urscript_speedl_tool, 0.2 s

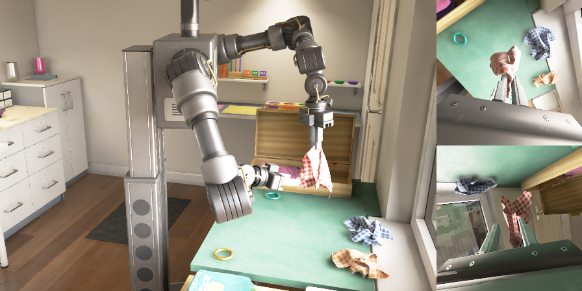R 246 551 1340, 85 27 46, -48 0 88, 40. L 332 449 1399, 7 100 -1, 56 -5 -83, 11. Base. Camera 742, 0 31 95, 100 -1 0

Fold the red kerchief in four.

speedl(in_tool([-0.028, 0.013, 0.007, 0.07, -0.11, 0.02]), a=5) # right
rq_move(162) # right
speedl(in_tool([0.005, 0.000, -0.028, -0.04, 0.00, -0.18]), a=5) # left
rq_move(240) # left
set_base([0.000, 0.000, 0.00])
